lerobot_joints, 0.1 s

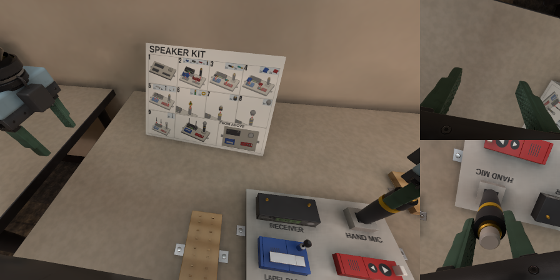R joints 118 73 -77 128 -84 99 -152, 396 -330 157, 0 0 -100, -46 89 0, 35. L joints 133 73 -85 120 102 -103 -42, 415 360 212, 0 0 -100, 100 0 0, 69. Torso joints 364. Base. Camera 207 10 483, 66 9 -75, 13 -99 0
{"right_j1.pos": 117.5, "right_j2.pos": 72.9, "right_j3.pos": -77.2, "right_j4.pos": 127.6, "right_j5.pos": -84.2, "right_j6.pos": 98.7, "right_j7.pos": -152.5, "right_grip.pos": 32, "left_j1.pos": 132.7, "left_j2.pos": 73.0, "left_j3.pos": -84.8, "left_j4.pos": 119.6, "left_j5.pos": 101.8, "left_j6.pos": -103.1, "left_j7.pos": -41.7, "left_grip.pos": 63, "t1.pos": 364.0, "forward.pos": 0.0, "left.pos": 0.0, "turn_left.pos": 0.0}

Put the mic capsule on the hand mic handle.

{"right_j1.pos": 117.1, "right_j2.pos": 73.0, "right_j3.pos": -77.3, "right_j4.pos": 127.7, "right_j5.pos": -84.7, "right_j6.pos": 98.3, "right_j7.pos": -153.0, "right_grip.pos": 0, "left_j1.pos": 132.7, "left_j2.pos": 73.0, "left_j3.pos": -84.8, "left_j4.pos": 119.6, "left_j5.pos": 101.8, "left_j6.pos": -103.1, "left_j7.pos": -41.6, "left_grip.pos": 63, "t1.pos": 364.0, "forward.pos": 0.0, "left.pos": 0.0, "turn_left.pos": 0.0}
